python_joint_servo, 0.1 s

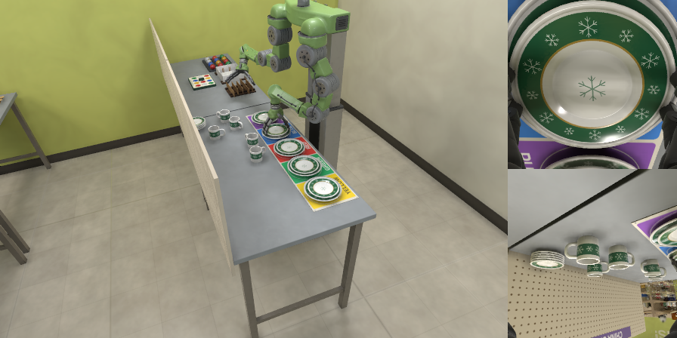R joints 81 0 73 18 141 163 -107, 261 -538 974, 41 53 -74, -79 62 0, 126, tips 18 -101 127, 18 102 128, -18 102 128, -18 -102 129. L joints -64 -35 36 102 132 131 16, 191 -27 856, 0 1 -100, 100 0 0, 126, tips 19 75 145, 18 -75 146, -18 -77 145, -18 76 145. Torso joints 789. Base. Camera 839 1627 1919, -22 -76 -61, -94 33 -7
right.servo_j([1.409, -0.003, 1.277, 0.317, 2.458, 2.839, -1.861])
right.gripper.move(0.126)
right.move_thumb(0.018, -0.101, 0.127)
right.move_index(0.018, 0.102, 0.128)
right.move_middle(-0.018, 0.102, 0.128)
right.move_ring(-0.018, -0.102, 0.129)
left.servo_j([-1.112, -0.606, 0.636, 1.783, 2.304, 2.292, 0.272])
left.gripper.move(0.126)
left.move_thumb(0.019, 0.075, 0.145)
left.move_index(0.018, -0.075, 0.146)
left.move_middle(-0.018, -0.077, 0.145)
left.move_ring(-0.018, 0.076, 0.145)
torso.move(0.789)
base.move(0.000, 0.000, 0.000)

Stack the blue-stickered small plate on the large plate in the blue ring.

right.servo_j([1.409, -0.002, 1.275, 0.317, 2.458, 2.838, -1.861])
right.move_index(0.018, 0.102, 0.129)
right.move_middle(-0.018, 0.102, 0.129)
left.servo_j([-1.111, -0.606, 0.632, 1.784, 2.309, 2.286, 0.275])
left.move_thumb(0.019, 0.077, 0.145)
left.move_index(0.018, -0.076, 0.146)
left.move_middle(-0.018, -0.078, 0.144)
left.move_ring(-0.018, 0.078, 0.144)
